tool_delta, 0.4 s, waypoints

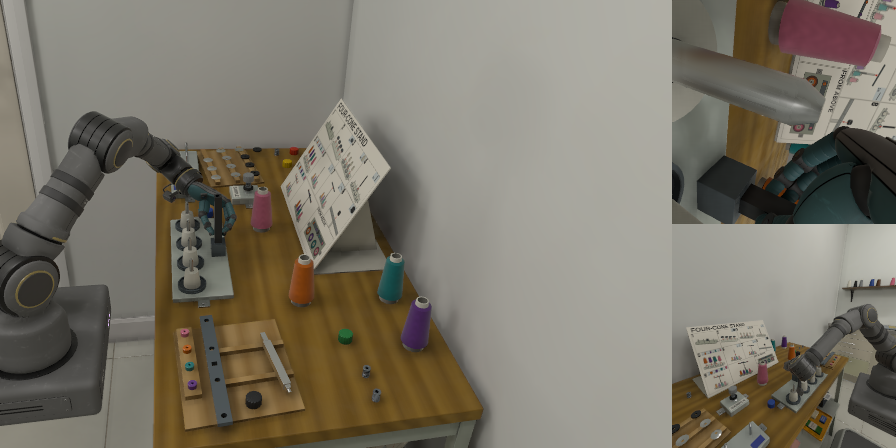R -192 713 1135, 24 55 -80, 96 0 29, 13, tips 12 25 104, 18 50 105, 3 51 105. Base. Camera 780, 5 51 86, 100 -10 0

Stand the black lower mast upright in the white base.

R501500501500499499513t501493500i500509500m500509500 B500500500
